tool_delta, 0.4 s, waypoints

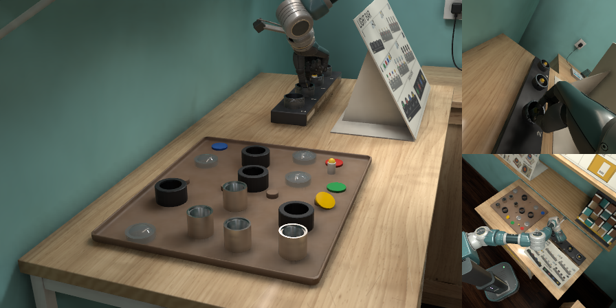R 181 430 1462, 3 100 4, 49 -5 87, 1, tips 15 36 124, 16 59 125, 7 45 63, -10 43 56, -22 42 51. Base. Camera 494, -1 39 92, 100 3 0

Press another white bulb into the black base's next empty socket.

R501500496500499500499t505531484i507467482m500500500r500500500l501499500 B500500500
